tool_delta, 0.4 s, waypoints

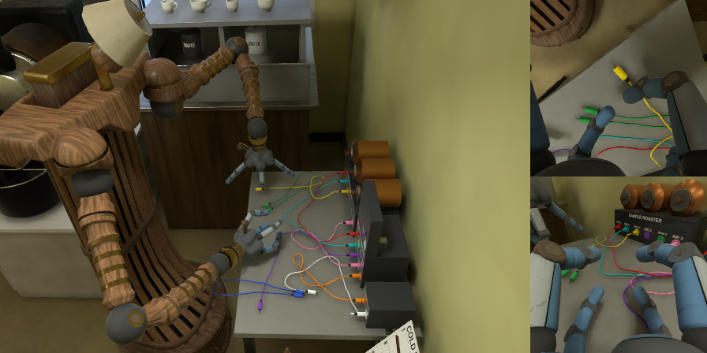R -30 1230 1184, 68 6 73, 48 71 -51, 76, tips 0 -48 179, 47 0 179, 0 48 179, -48 0 179. L -77 1256 1481, 0 100 0, -13 0 99, 23, tips 0 21 163, 146 0 158, 0 -21 163, -146 0 157. Base. Camera 1328, -3 64 77, 100 5 0

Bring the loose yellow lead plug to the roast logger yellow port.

R500500500500500500501t500500500i500500500m500500500r500500500 L522516541500500507501t500500500i499500501m500500500r500500500 B500500500
